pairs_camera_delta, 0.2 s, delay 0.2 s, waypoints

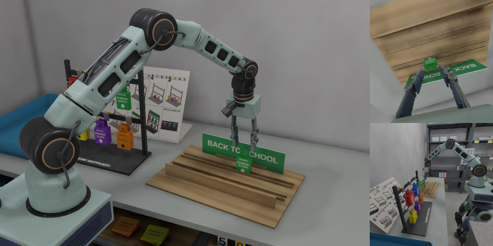R 202 65 1362, 10 82 57, -86 -22 46, 52. Base. Camera 780, -1 -90 -43

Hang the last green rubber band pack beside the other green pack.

position x=+2 y=+13 z=+9 | base forward=-1 left=+0 turn_left=+0.0
